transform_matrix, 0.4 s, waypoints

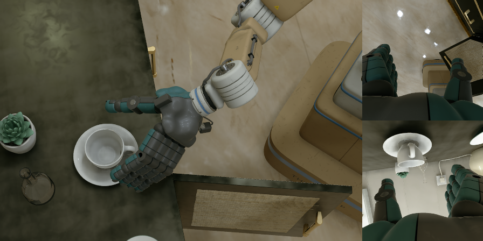R 680 -440 453, 72 -52 -46, 65 74 17, 156, tips 0 -97 180, 43 84 184, 14 84 184, -14 84 184, -43 84 184. L 675 241 325, 0 0 -100, 0 -100 0, 156, tips 0 97 180, 43 -93 183, 14 -93 183, -14 -93 183, -43 -93 183. Camera 960 -128 1653, -30 -19 -93, -56 83 1
right matrix: -0.253 0.646 0.720 0.680 0.416 0.745 -0.522 -0.440 -0.874 0.167 -0.457 0.453; gripper: 0.156; thumb: 0.000 -0.097 0.180; index: 0.043 0.084 0.184; middle: 0.014 0.084 0.184; ring: -0.014 0.084 0.184; little: -0.043 0.084 0.184
left matrix: 1.000 0.001 -0.003 0.675 0.001 -1.000 0.002 0.241 -0.003 -0.002 -1.000 0.325; gripper: 0.156; thumb: 0.000 0.097 0.180; index: 0.043 -0.093 0.183; middle: 0.014 -0.093 0.183; ring: -0.014 -0.093 0.183; little: -0.043 -0.093 0.183

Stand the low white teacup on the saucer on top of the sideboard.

right matrix: -0.253 0.649 0.717 0.664 0.417 0.742 -0.525 -0.429 -0.873 0.166 -0.459 0.491; thumb: 0.000 -0.096 0.180; index: 0.043 0.094 0.184; middle: 0.014 0.094 0.184; ring: -0.014 0.094 0.184; little: -0.043 0.094 0.184
left matrix: 1.000 0.001 -0.001 0.676 0.001 -1.000 0.001 0.242 -0.001 -0.001 -1.000 0.325
